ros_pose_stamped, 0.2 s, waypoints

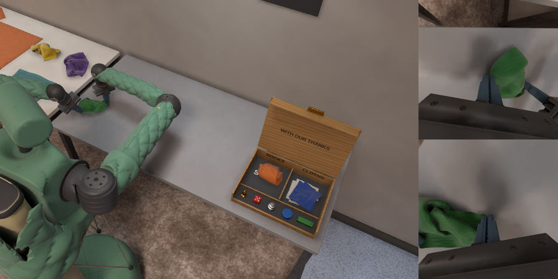R 737 266 813, 0 0 -100, 86 -51 -1, 2. L 596 342 825, 38 -14 -91, 87 -28 41, 2. Base. Camera -353 -814 2258, 58 23 -78, 42 -91 4
right_pose: {position: {x: 0.7368, y: 0.2658, z: 0.8134}, orientation: {x: -0.868, y: -0.496, z: 0.001, w: 0.002}}
right_gripper: {position: 0.0018}
left_pose: {position: {x: 0.5964, y: 0.3421, z: 0.8245}, orientation: {x: 0.792, y: 0.574, z: 0.118, w: 0.171}}
left_gripper: {position: 0.0020}
base: {forward: 0.0000, left: 0.0000, turn_left: 0.000}

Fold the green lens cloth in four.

right_pose: {position: {x: 0.7378, y: 0.2636, z: 0.8175}, orientation: {x: -0.872, y: -0.489, z: 0.005, w: 0.008}}
right_gripper: {position: 0.0000}
left_pose: {position: {x: 0.5958, y: 0.3418, z: 0.8287}, orientation: {x: 0.791, y: 0.574, z: 0.116, w: 0.175}}
left_gripper: {position: 0.0000}
